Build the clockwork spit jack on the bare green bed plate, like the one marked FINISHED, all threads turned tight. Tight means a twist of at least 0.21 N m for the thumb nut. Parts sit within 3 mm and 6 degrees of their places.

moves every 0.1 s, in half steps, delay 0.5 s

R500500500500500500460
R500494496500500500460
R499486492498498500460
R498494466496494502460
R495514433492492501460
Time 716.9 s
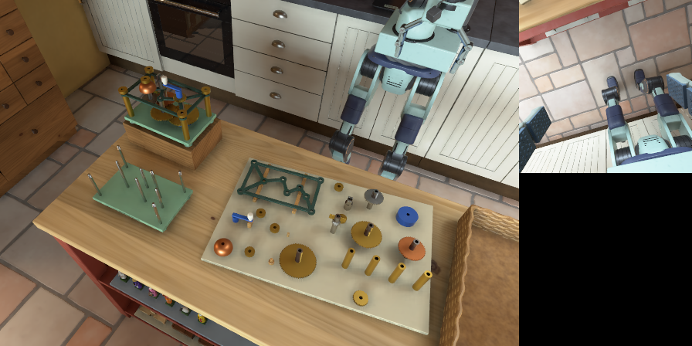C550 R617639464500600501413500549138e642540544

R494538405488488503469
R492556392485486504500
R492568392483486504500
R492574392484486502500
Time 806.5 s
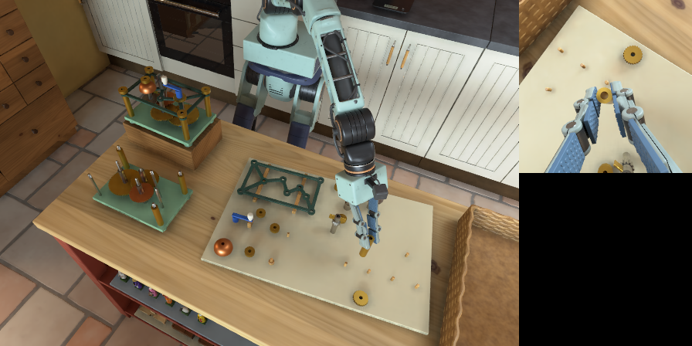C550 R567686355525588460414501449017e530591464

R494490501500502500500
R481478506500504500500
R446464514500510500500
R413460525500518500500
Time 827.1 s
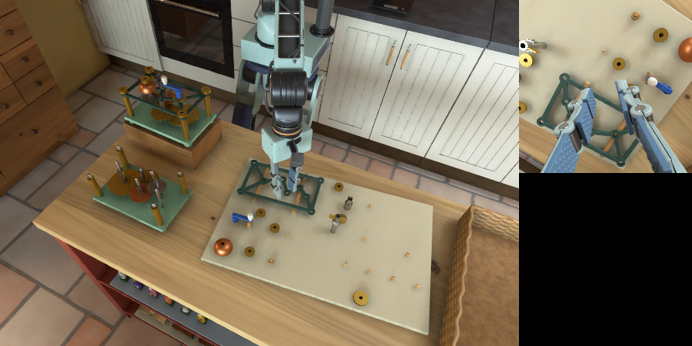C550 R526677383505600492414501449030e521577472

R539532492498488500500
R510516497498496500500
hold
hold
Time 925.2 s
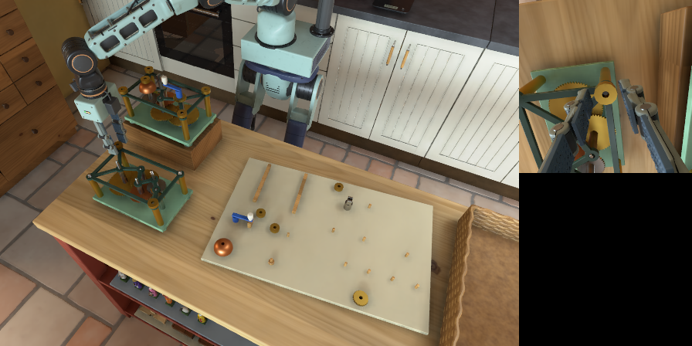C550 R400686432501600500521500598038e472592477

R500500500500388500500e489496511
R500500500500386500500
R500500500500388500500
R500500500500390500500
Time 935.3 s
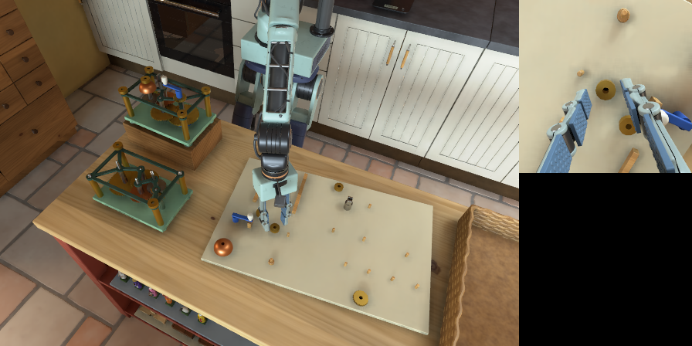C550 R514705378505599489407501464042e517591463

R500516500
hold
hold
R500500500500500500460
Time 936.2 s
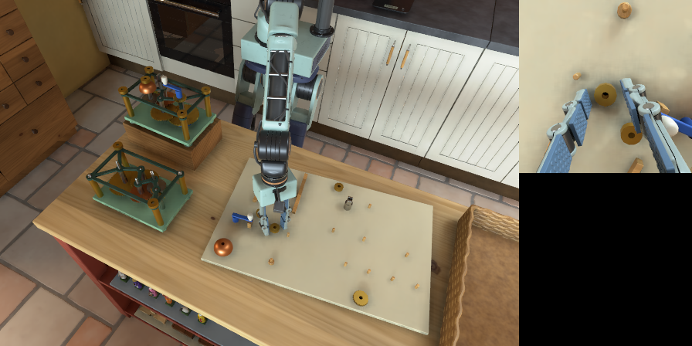C550 R514711379505599489406501465042e517595461

hold
hold
R500474500
R496446502500498500500
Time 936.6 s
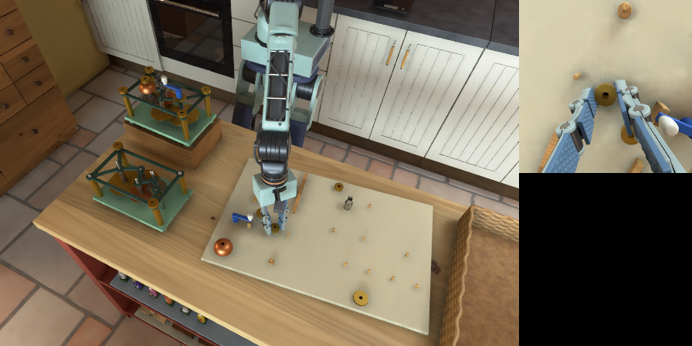C550 R514711379505599489406501465027e517595461

R481418510500486500500
R462408520502470500500
R432410529502448500500
R409428538502430500500e434460533
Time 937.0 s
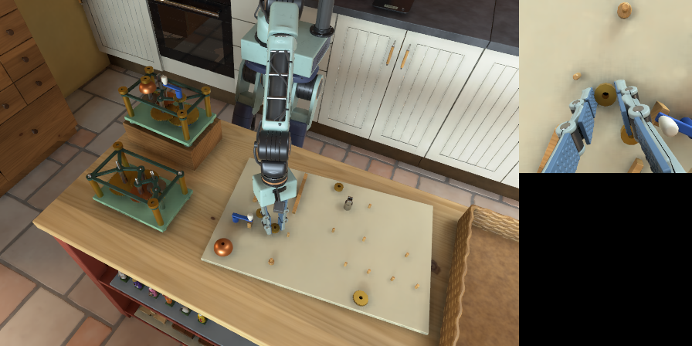C550 R514711379505599489406501465027e517593462

R394446545500420500500
R390456548500414500500
R388466548502412500500
R386474548502412500500
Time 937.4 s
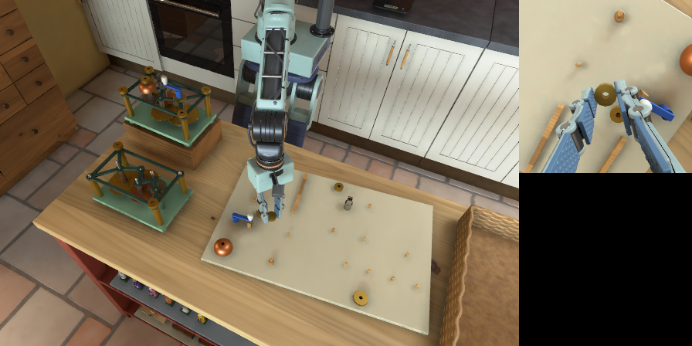C550 R510695380506599489411500454027e514584467

R384484550502410500500
R386490552500410500500
R390502548500412500500
R403512542502424500500
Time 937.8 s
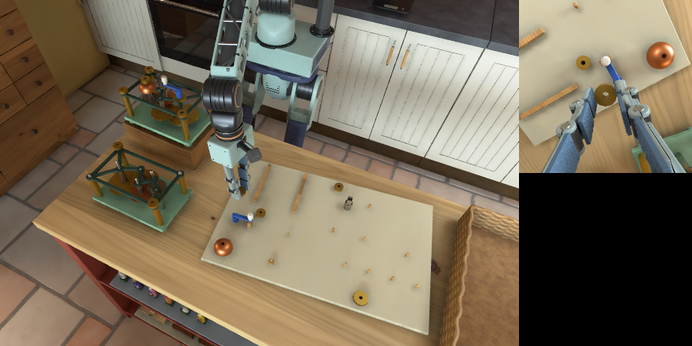C550 R488681390511599493452499412027e497577474

R437516525502450502500
R475514511500478502500
R496508502
hold
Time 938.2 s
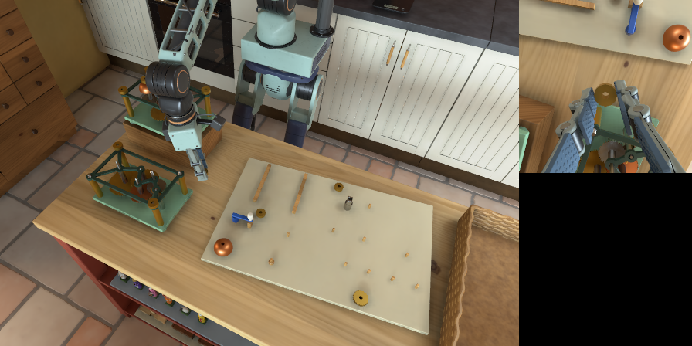C550 R463677401513599502519499402027e481580479

hold
hold
hold
hold
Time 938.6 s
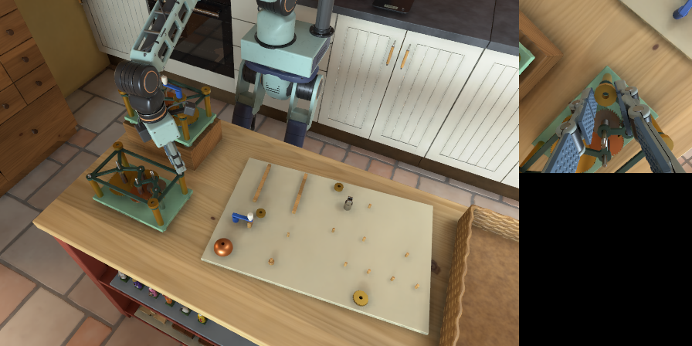C550 R448680408511599507556499417027e473584481

hold
R502500500
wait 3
R500504500
R500510500
R498516500
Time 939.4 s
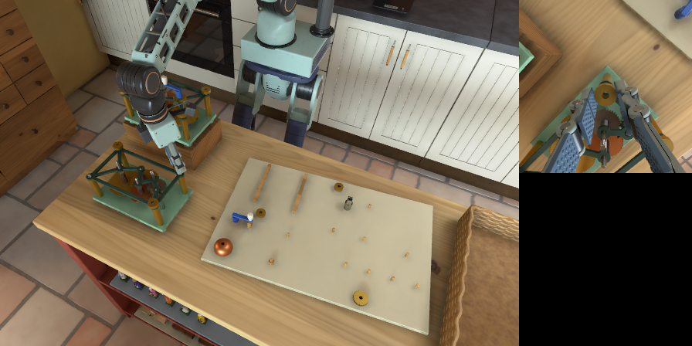C550 R449680408511599507555500417027e473584481

R498516500
R500514500
R500510500
hold
hold
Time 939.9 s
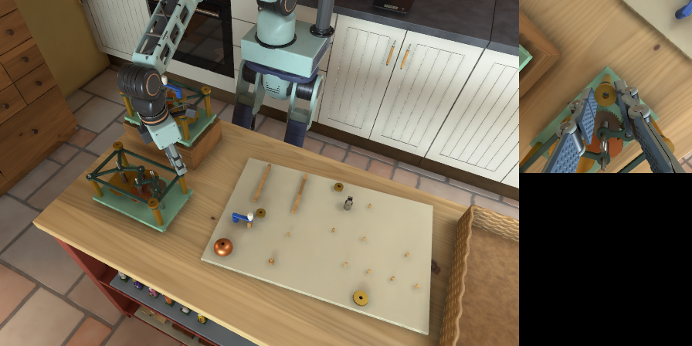C550 R449682408511599507555500417027e473585481

R500502500500548500500
R500502500500596500500
R500502502500612500500
R500502502500614498500e523470507
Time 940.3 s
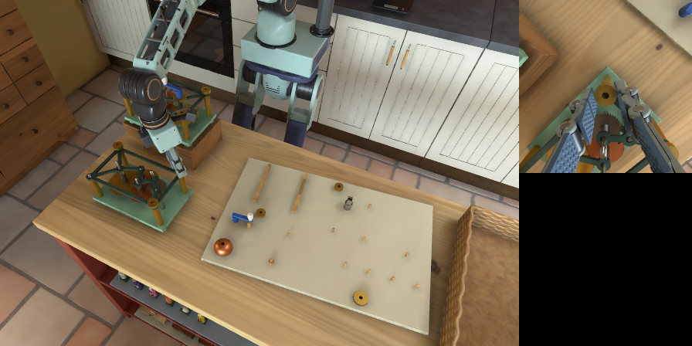C550 R448684408511599507555500417027e473586480

R502502502500612498500
R502502500502614500500
R502502500502612500500
R502502500502614498500
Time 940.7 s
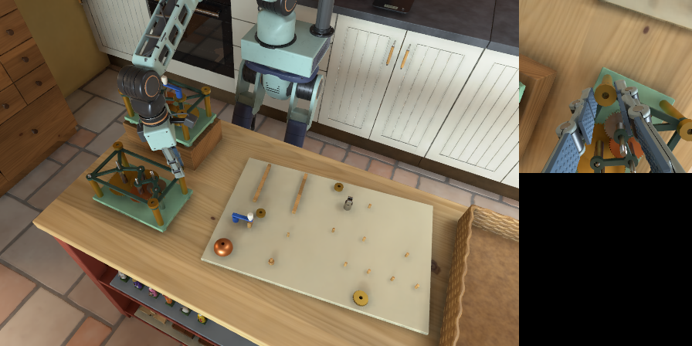C550 R448684408513599502512500401027e474584481

R504500500502614498500
R504500500502614498500
R504500498502612496500
R504500498502616496500
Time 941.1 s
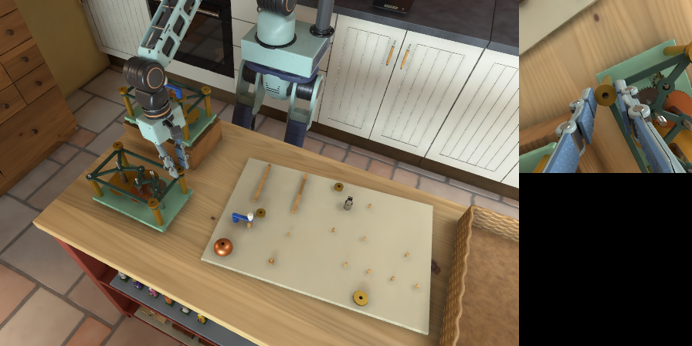C550 R448685408510599491432500427027e480576483

R504500498500614496500
R506500499500614498500e556516470
R506500499500614498500
R506500497500612498500
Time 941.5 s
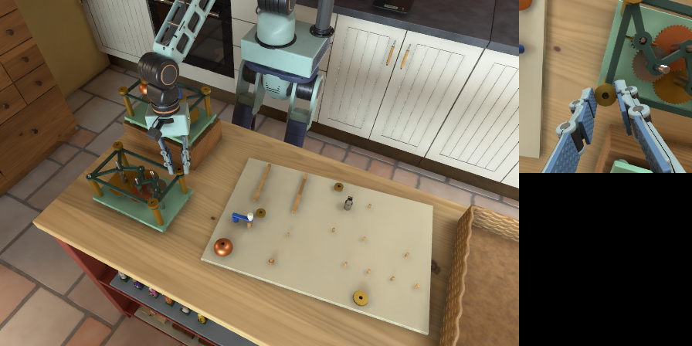C550 R449685408499599487401501516027e493571481

R504500496500614498500
R504500496500614498500
R504500496500614498500
R504500496500614498500
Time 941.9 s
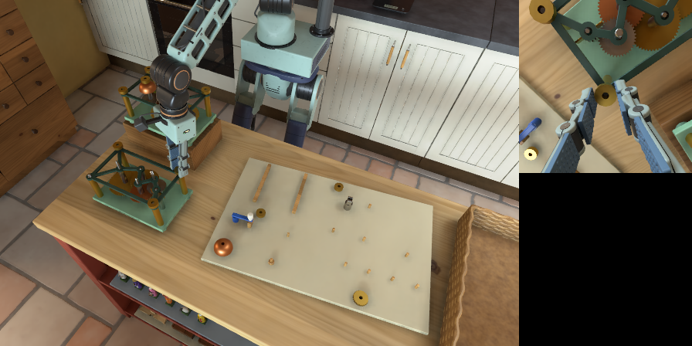C550 R449685408490599494449500586027e505574475

R504500496500614500500e505548472
R504500496500614500500
R504500496500614498500
R504500496500606498500
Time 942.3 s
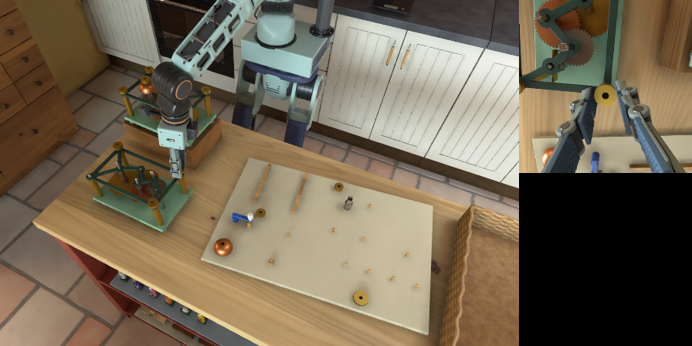C550 R449685408489599504533500594027e510583468

R504500496500564500500
R504500496500522500500
hold
hold
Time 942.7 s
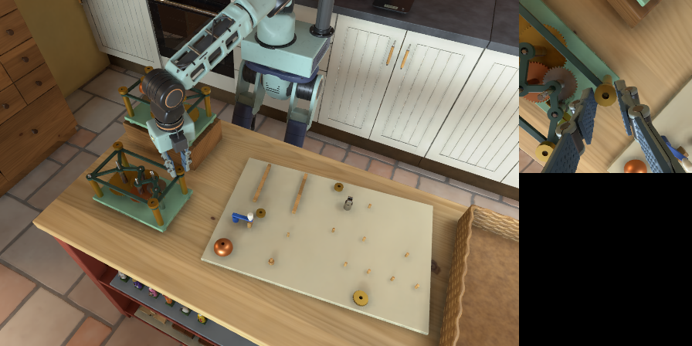C550 R448685408496599511594500535027e509593463

R504500496500492498511
R504500496498476498500
R504500500498440498500
R502498502498406498500
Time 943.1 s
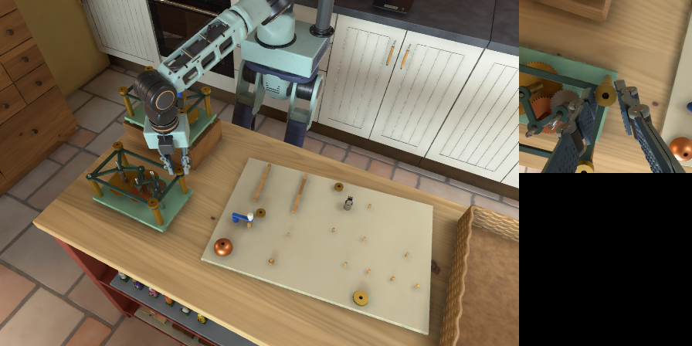C550 R448685408499599512600500506027e508595462

R500498502498390500500e514464516
R500500502496388500500
R502502502496386498500
R500500502498388498500
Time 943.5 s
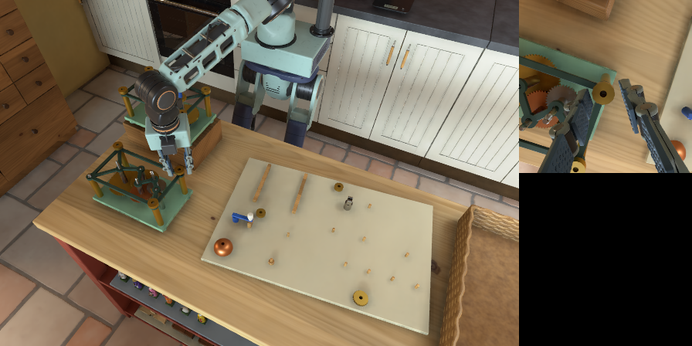C550 R449685407499599511598499520038e508594462

R498500502500388498500
R498500502500388498500
R500500502500388498500e472476521
R500498500500388498500
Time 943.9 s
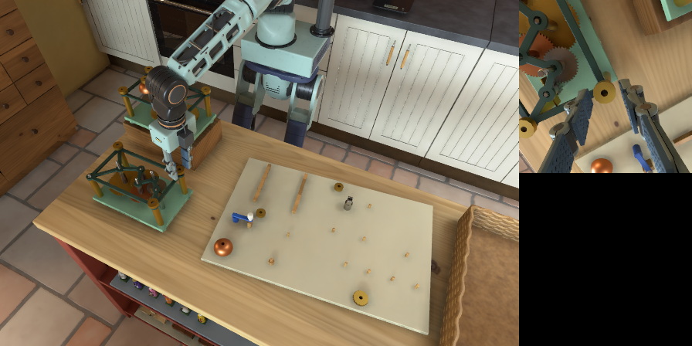C550 R449685408493600505551500586038e510586466

R500500500500388498500
R496500502502386498500
R498500500502390498500
R500500498502388498500
